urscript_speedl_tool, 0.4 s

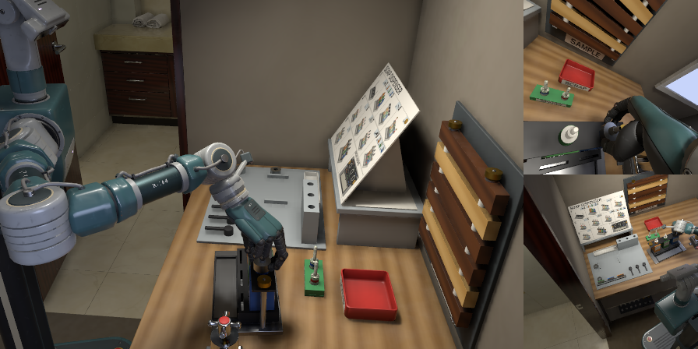R 16 602 764, 0 100 0, 89 0 -46, 27, tips 13 27 124, 25 66 125, 7 71 126, -10 43 56, -22 42 51. Base. Camera 750, 1 47 88, 100 -2 0

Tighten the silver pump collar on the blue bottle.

speedl(in_tool([-0.001, -0.001, -0.001, 0.00, 0.00, 0.00]), a=5)
rq_move(168)
set_thumb([-0.006, -0.031, 0.006])
set_index([0.004, 0.015, 0.004])
set_middle([-0.001, 0.022, 0.006])
set_ring([0.000, 0.000, 0.000])
set_little([0.000, 0.000, 0.000])
set_base([0.000, 0.000, -0.004])
